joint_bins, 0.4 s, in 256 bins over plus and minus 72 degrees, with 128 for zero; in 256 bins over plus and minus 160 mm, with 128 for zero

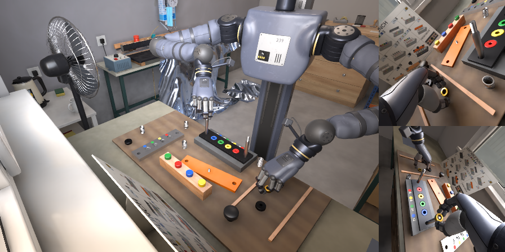R joints 70 52 -75 132 53 -70 46, 442 -101 140, 2 1 -100, 82 57 3, 18, tips 15 30 124, 24 64 126, 6 63 125, -10 40 63, -21 39 57. L joints 68 57 -87 105 61 -42 21, 547 198 30, 2 -1 -100, -82 57 -2, 32, tips 15 -23 124, 24 -70 125, 6 -71 125, -10 -40 66, -21 -39 60. Torso joints 645. Base. Camera 1083 280 596, -67 -48 -57, -58 81 -1

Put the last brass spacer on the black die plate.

122 128 125 126 120 132 128 8 128 127 128 127 128 128 128 128 128 127 129 127 128 128 127 128 128 128 127 128 129 128 55 128 124 128 128 132 128 128 132 127 128 128 128 128 128 128 128 128 128 128
